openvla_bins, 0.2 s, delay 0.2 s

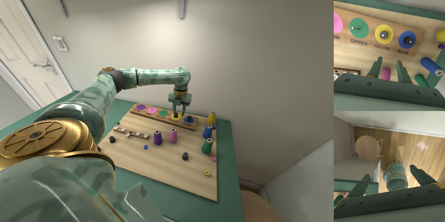R 446 331 111, 0 78 63, 3 63 -78, 110. L 67 7 655, 0 77 64, 92 24 -30, 39. Base. Head 48 39. Camera 546, 0 -78 -63

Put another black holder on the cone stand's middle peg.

128 128 128 128 128 128 255 132 153 98 128 128 128 91 128 128 128 128 128
